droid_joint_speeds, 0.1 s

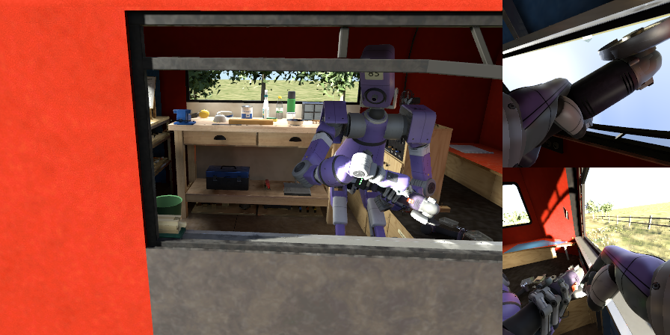R joints 81 27 -40 97 100 -75 0, 461 30 874, -53 44 -72, 49 85 16, 0, tips 21 44 80, 18 48 125, 6 43 74, -10 40 66. L joints 25 21 -53 112 49 57 148, 389 53 883, 36 23 90, -84 50 21, 0, tips 19 -41 117, 23 -68 122, 4 -30 95, -7 -30 95. Torso joints 298. Base. Camera 1651 -441 1293, -96 -8 -28, -9 100 1

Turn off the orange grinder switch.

[-0.23, -0.01, -0.12, 0.17, -0.19, 0.14, 0.03, 1.00, 0.000, 0.000, 0.000, 0.000, 0.000, 0.000, 0.000, 0.000, 0.000, 0.000, 0.000, 0.000, 0.04, -0.09, -0.23, -0.16, -0.22, 0.16, 0.11, 1.00, 0.000, 0.000, 0.000, 0.000, 0.000, 0.000, 0.000, 0.000, 0.000, 0.000, 0.000, 0.000, 0.000, 0.000, 0.000, 0.00]
